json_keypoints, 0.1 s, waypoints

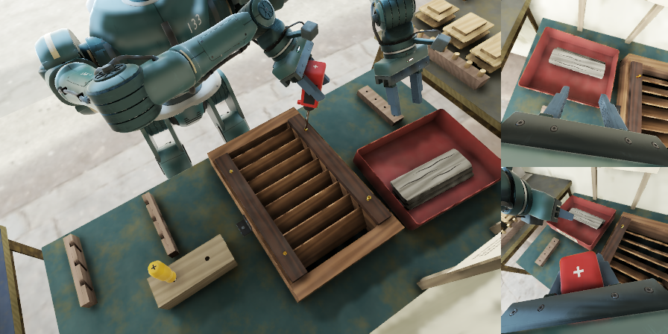R 343 247 245, 55 45 -71, 65 -76 1, 42. L 461 414 189, 57 0 -82, 0 -100 0, 56. Base. Camera 695 -103 743, -46 19 -87, 51 86 -8
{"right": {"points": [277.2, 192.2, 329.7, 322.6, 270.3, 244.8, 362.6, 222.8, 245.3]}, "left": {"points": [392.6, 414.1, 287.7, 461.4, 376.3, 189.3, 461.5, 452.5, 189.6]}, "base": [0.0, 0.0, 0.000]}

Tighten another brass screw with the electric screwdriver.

{"right": {"points": [279.2, 192.1, 316.4, 326.8, 266.4, 231.0, 360.6, 226.8, 231.2]}, "left": {"points": [393.0, 415.6, 286.4, 462.2, 377.6, 188.3, 462.4, 453.8, 188.6]}, "base": [0.0, -0.8, 0.000]}
